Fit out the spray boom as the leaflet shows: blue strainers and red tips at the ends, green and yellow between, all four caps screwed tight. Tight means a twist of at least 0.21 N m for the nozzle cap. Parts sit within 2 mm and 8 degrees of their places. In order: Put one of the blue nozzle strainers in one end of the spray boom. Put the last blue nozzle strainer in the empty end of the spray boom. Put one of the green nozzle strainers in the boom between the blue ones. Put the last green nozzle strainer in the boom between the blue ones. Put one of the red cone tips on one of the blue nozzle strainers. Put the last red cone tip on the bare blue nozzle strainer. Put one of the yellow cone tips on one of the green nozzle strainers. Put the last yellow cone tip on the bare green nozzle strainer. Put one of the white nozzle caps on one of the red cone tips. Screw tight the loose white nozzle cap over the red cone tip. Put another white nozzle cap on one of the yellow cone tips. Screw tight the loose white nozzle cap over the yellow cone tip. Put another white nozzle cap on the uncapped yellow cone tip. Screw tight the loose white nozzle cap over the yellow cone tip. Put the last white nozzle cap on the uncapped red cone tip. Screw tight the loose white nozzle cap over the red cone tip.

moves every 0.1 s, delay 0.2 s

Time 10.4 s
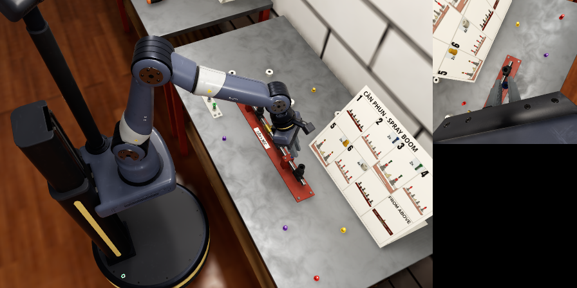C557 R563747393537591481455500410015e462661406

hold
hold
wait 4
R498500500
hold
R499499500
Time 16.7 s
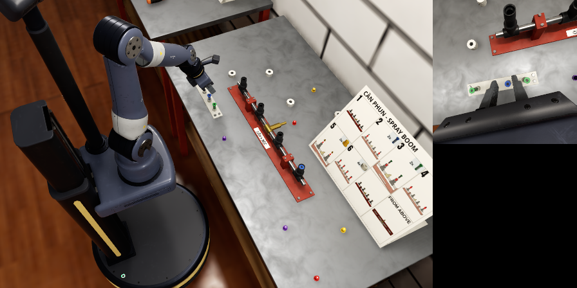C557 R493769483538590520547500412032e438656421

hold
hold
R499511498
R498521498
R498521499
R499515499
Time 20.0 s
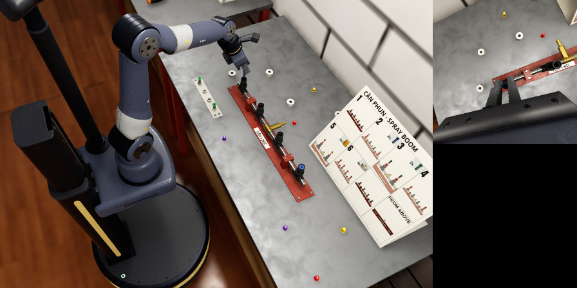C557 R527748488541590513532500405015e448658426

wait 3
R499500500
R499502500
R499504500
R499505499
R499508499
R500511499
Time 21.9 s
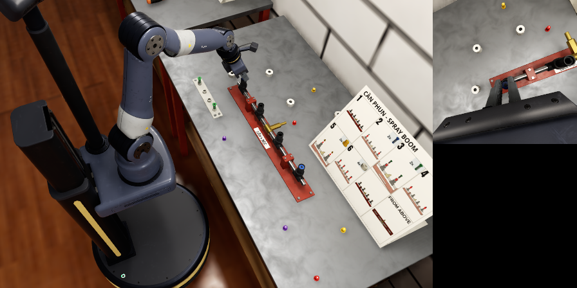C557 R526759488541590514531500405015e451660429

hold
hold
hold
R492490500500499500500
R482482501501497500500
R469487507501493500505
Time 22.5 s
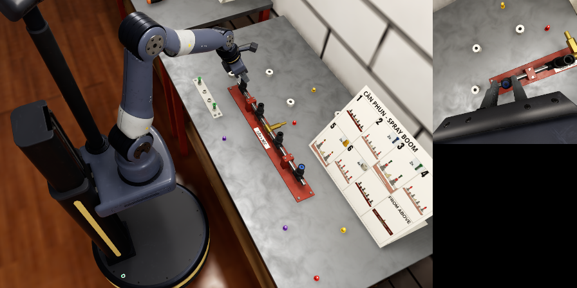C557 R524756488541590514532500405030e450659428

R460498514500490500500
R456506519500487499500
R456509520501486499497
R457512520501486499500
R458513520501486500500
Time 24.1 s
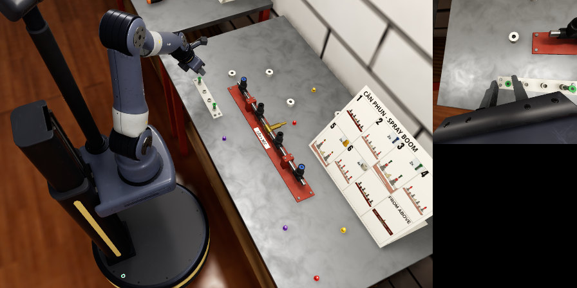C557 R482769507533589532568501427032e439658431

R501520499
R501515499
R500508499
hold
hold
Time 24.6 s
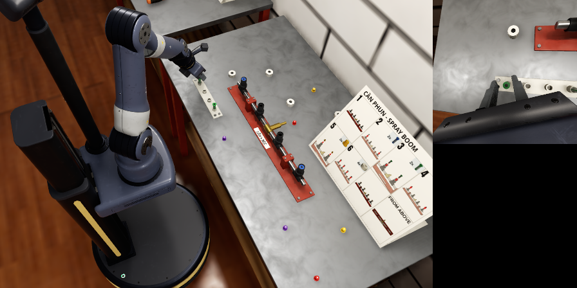C557 R482778506533589532568501427032e442660437

hold
R500500499500500500479
hold
hold
hold
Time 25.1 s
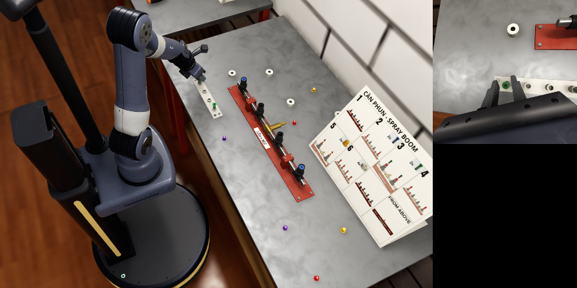C557 R482778506533589532568501427019e442660437

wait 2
R500491499500501500495
R501478499
R507467493500504500500
R517464483500508500500
R526468475500510500500
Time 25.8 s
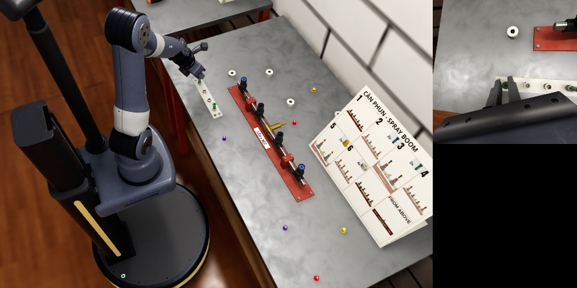C557 R483772506534589531567500426015e440658431

R533473470500512500500
R536479467499513500500
R536482466499513500500
R537484465500514499500
R537485464500515499500
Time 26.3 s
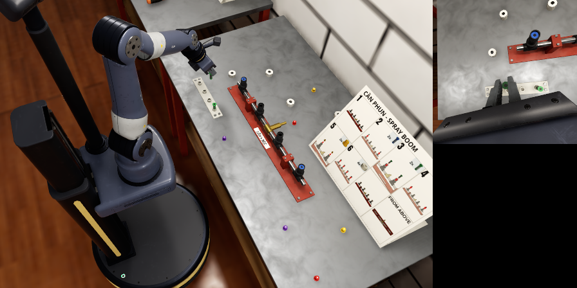C557 R498757492539589524551501414015e437656419

R537486465499515500500
R537487465499515500500
R538487465500514499500
R538488465500513499500
R538490466499512500500
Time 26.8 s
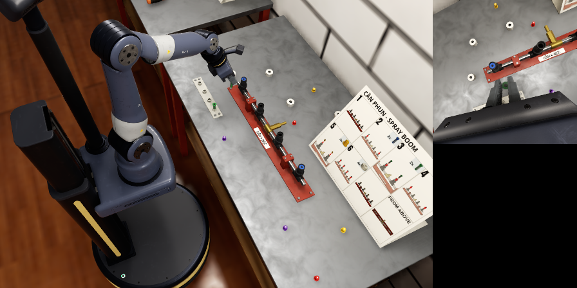C557 R519749473544589512526501403015e438655415

R539493467499511500500
R534499472499509499500
R527507481500506499500
R517509491
R507505496
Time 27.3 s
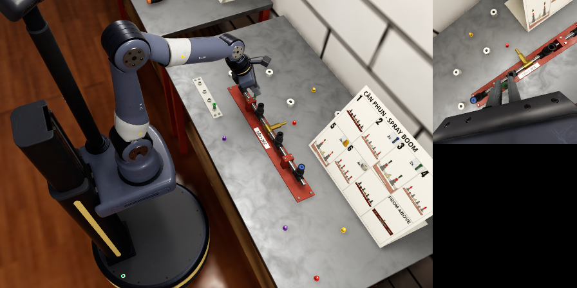C557 R538746456545589503507500400015e446657417

hold
hold
hold
R500501501
R500502501
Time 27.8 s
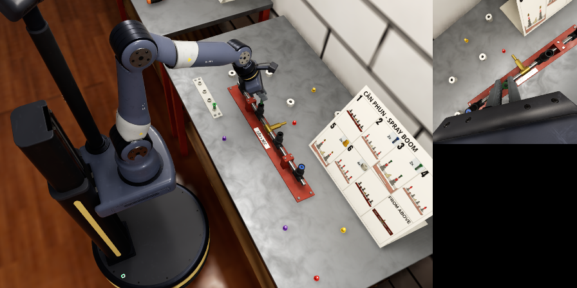C557 R541748455546589503506501400015e448657417

R500503501
R499505500
R499508500
R500511499
R500514499
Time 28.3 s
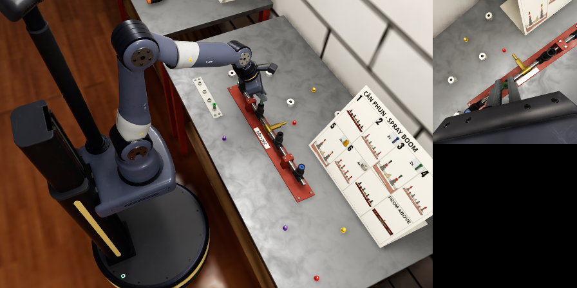C557 R541751455546589503506501400015e449657418

R500515499
R500512500
R499510499
R499506499
hold
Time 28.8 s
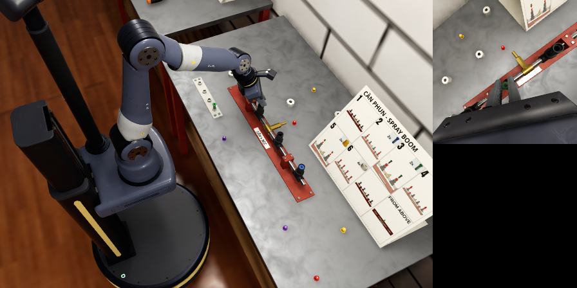C557 R541758455546589503506501400015e452658420

hold
R500499500500501500515
hold
hold
hold
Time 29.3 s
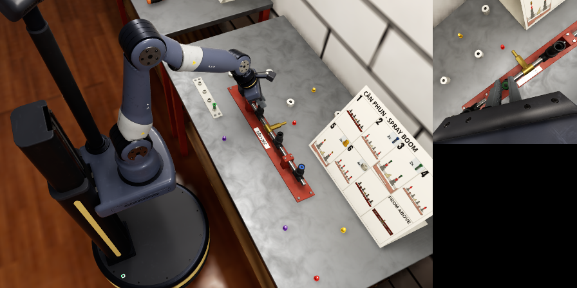C557 R541759456546589503505501400030e452658420

hold
hold
R491490500500499500500
R482483502500497500500
R469487508500494500505
R461499513500492501500
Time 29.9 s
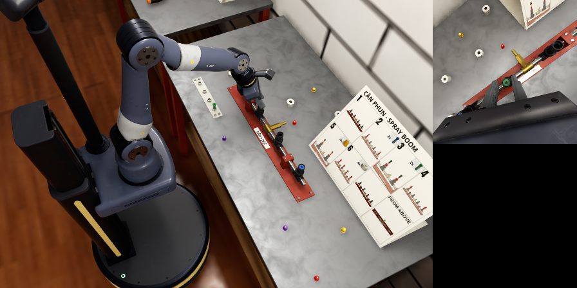C557 R537755456546589504507500400030e448657418

R457506516500490501500
R457510517500489502497
R457512517500488502500
R458514517500488502500
R459517517500489501500
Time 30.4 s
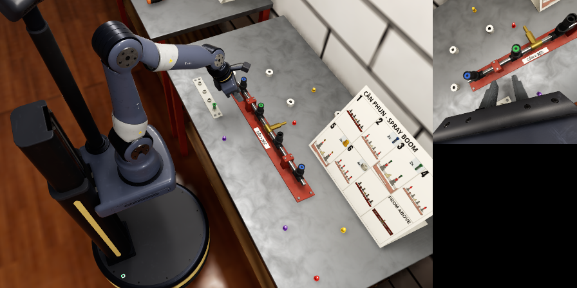C557 R515758465543590511525500403032e437655414

R462520515500491501500
R474520510500494501500
R486520506500496501500
R494513503
hold
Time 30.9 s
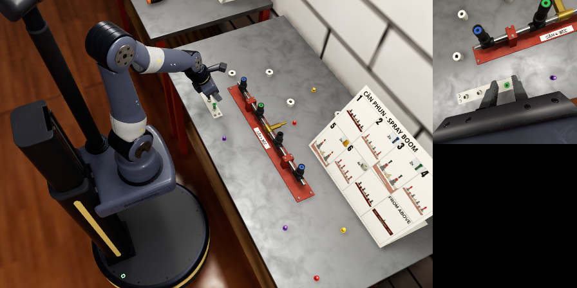C557 R499768472540590517539500408032e436655415

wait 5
R501500499
hold
hold
hold
R500511499
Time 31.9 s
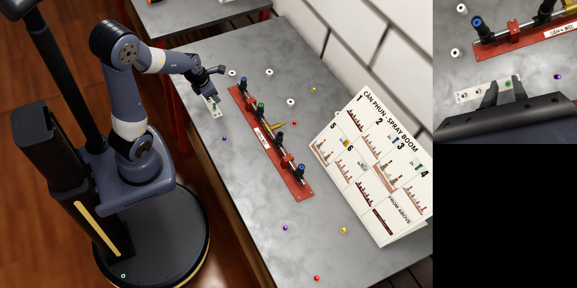C557 R498769472539590517539500408032e437655416

R499521498
R500522498
R500515499
R500508499
hold
hold
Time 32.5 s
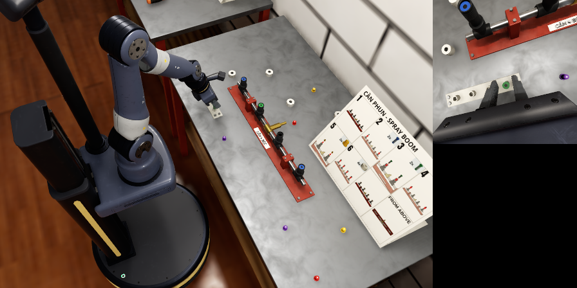C557 R498778472539590517539500408032e442657422

hold
R500500499500500500479
hold
hold
hold
hold
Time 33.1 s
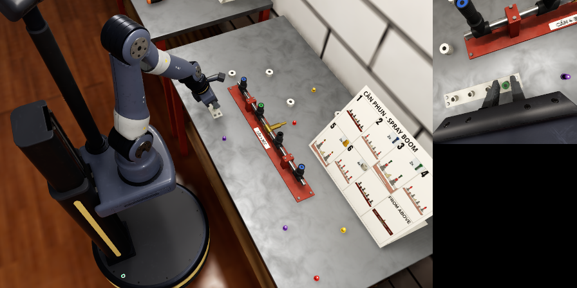C557 R498778471539590517539500408016e442657422

hold
R500492500500501500495
R500478499500502500504
R506468494500504500500
R516465485500507500500
R526468477500510501500
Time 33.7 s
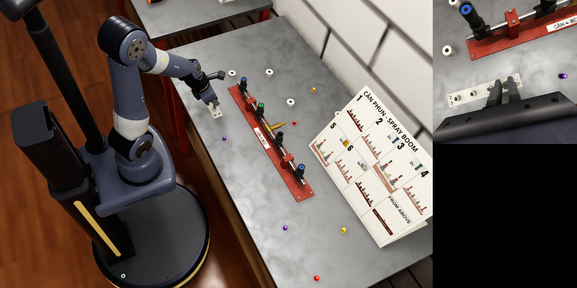C557 R499770471540590516536500407015e437655417

R532474472500511500500
R535479469500513500500
R536481467500514499500
R536484467499514499500
R537485467499515500500
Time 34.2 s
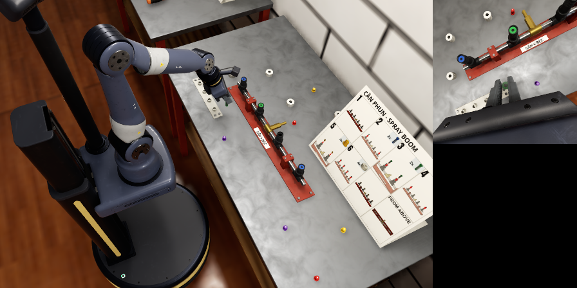C557 R514757458541591509518501402015e434655411

R537486467499515500500
R537486467499514499500
R537487467499514499500
R537488467500514500500
R538490467500513500500
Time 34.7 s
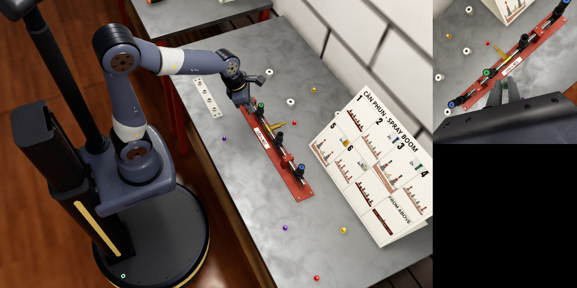C557 R534749440542591497492501400015e441655412

R537493468499511499500
R533499472499508499500
R525507481500505499500
R515510490
R507505496
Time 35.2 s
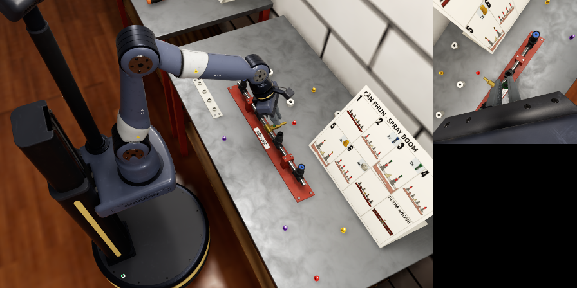C557 R553746424541591489472501404015e454658413

R501500499499500500500
hold
R499500500
R499501500
hold
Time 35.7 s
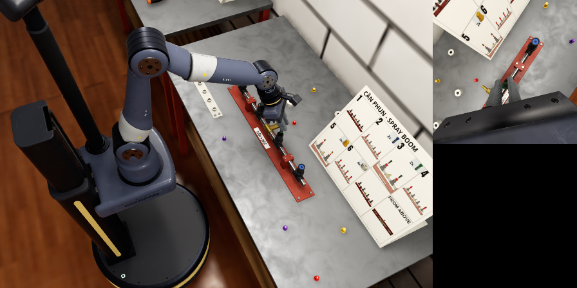C557 R556748422541590488471500404015e456659413

R499502500
R499504500
R499507500
R499510500
R499513500
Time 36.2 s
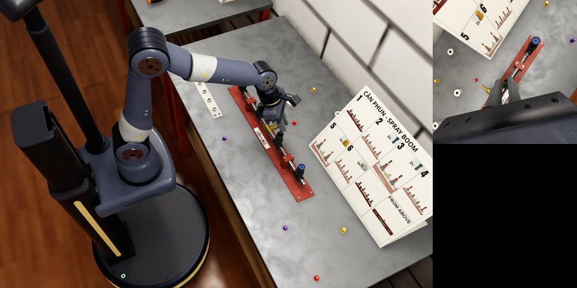C557 R555750422541590488471500404015e457659413

R500514500
R500514500
R499513499
R499508499
hold
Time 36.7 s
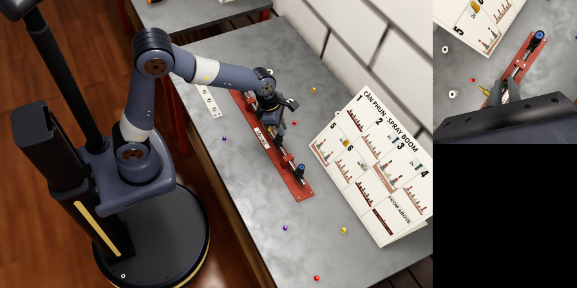C557 R555757422541591488471500404015e460660414

hold
hold
R500500500
R500500500500500500515
hold
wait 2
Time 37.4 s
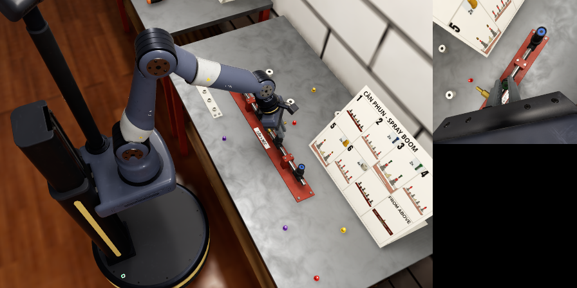C557 R555759422541591488471500404022e461660414

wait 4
R499499499
hold
hold
R499500500
hold
R499497500500500499503
R499485499500501499500
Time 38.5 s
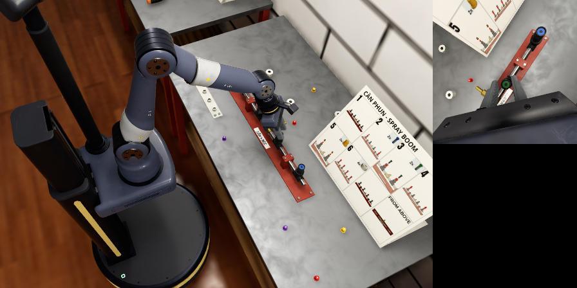C557 R555759422541591488471500404030e461660414

R500473495500502500495
R503473479500504500500
R506481461500506499500
R508493450500507499500
R508503448499508498500
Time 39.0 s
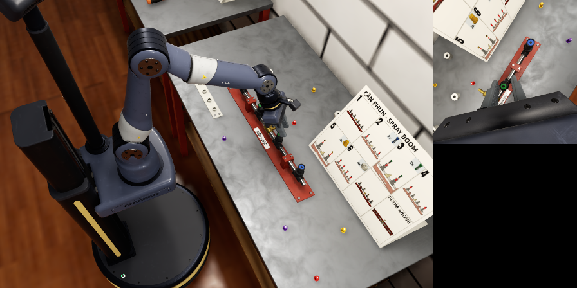C557 R556748414541590485466500406028e456659411

R508509448499509498500
R507511448499510498500
R507511449499510498500
R508511450498510498500
R508512449498510498500
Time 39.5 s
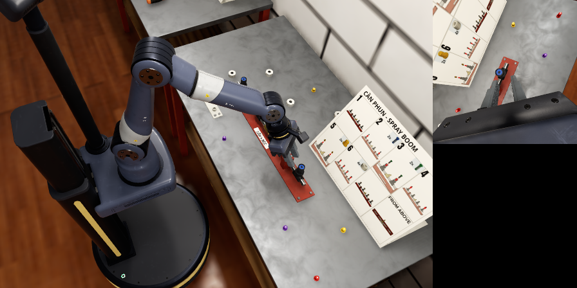C557 R561753386541589478451501413028e462660405

R507512448498510498500
R507511449498510498500
R508512449498511498500
R508512449498511499500
R507512449498510499500
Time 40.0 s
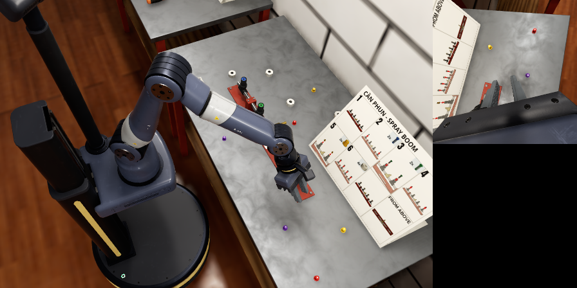C557 R565759358538587468435500424028e471666396

R507512449498510498500
R507512449498510498500
R508512450499509498500
R508513451499508499500
R508516451498507499500
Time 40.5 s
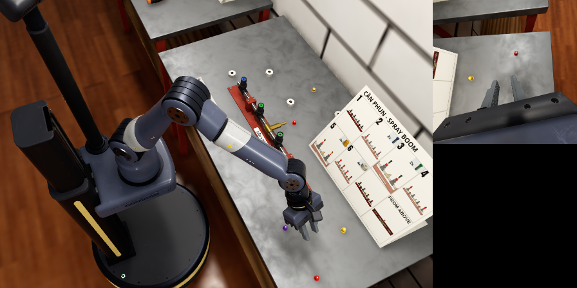C557 R569766330534585459422501437028e482675384

R508518455498506499500
R507519465499505499500
R506517478499503499500
R503510489
hold
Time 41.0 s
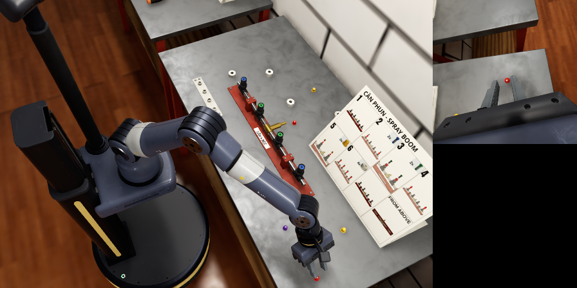C557 R573776309530584455416500445028e490687373

R499499501
hold
hold
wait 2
R499498501
hold
